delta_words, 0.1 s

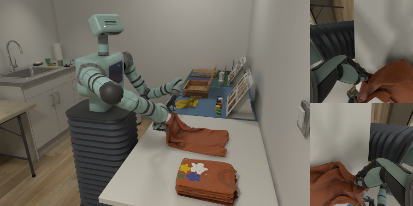R 38 585 1147, 60 56 57, -80 45 39, 0, tips 15 32 105, 19 43 106, 4 35 103. L 98 584 1363, 21 56 -80, 89 -45 -8, 0, tips 14 -35 105, 19 -42 106, 4 -40 105. Base. Camera 690, -1 35 94, 100 3 0

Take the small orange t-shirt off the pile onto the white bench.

R left 17 down 17 away 5 tipnear 3 ccw 3 tipright 3t502532484i496477488m501494496 L left 17 down 18 away 5 tipaway 1 cw 3 tipright 4t502470484i495522488m500510494 B500500500
